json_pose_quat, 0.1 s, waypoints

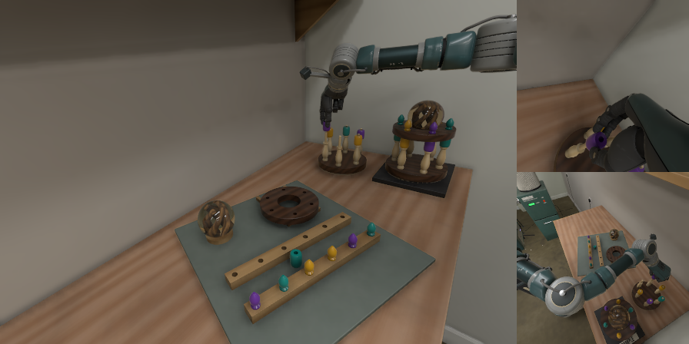R 636 -507 175, 4 1 -100, 53 -85 1, 18, tips 15 28 124, 25 60 126, 7 62 125, -10 43 56, -22 42 51. Base. Camera 300 300 421, 57 -70 -44, -80 -60 -9
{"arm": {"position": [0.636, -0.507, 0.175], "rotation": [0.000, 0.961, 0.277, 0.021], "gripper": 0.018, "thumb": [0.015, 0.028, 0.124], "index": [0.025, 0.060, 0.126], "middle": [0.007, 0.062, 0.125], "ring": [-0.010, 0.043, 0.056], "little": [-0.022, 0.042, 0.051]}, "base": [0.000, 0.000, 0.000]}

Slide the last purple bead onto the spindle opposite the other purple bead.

{"arm": {"position": [0.637, -0.507, 0.166], "rotation": [0.000, 0.961, 0.277, 0.020], "gripper": 0.004, "thumb": [0.017, 0.039, 0.122], "index": [0.023, 0.053, 0.124], "middle": [0.006, 0.058, 0.123], "ring": [-0.011, 0.042, 0.056], "little": [-0.021, 0.041, 0.052]}}
